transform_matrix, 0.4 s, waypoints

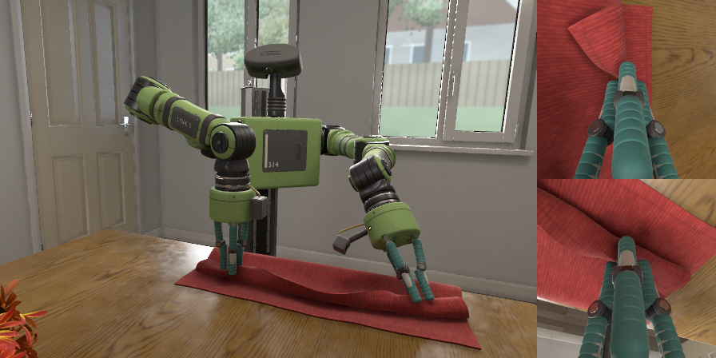R 514 -297 782, -1 0 -100, 28 -96 0, 19. L 732 -60 785, 68 -9 -72, 72 -11 69, 12. Camera 1087 -477 1042, -90 40 -16, 40 92 2
right matrix: 0.959 0.282 -0.009 0.514 0.282 -0.959 -0.003 -0.297 -0.009 0.000 -1.000 0.782; gripper: 0.019
left matrix: 0.140 0.717 0.683 0.732 0.990 -0.109 -0.089 -0.060 0.011 0.689 -0.725 0.785; gripper: 0.012

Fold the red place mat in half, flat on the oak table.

right matrix: 0.959 0.282 -0.008 0.513 0.282 -0.959 -0.002 -0.297 -0.008 0.000 -1.000 0.807; gripper: 0.062
left matrix: 0.140 0.718 0.681 0.732 0.990 -0.108 -0.089 -0.060 0.010 0.687 -0.727 0.808; gripper: 0.062
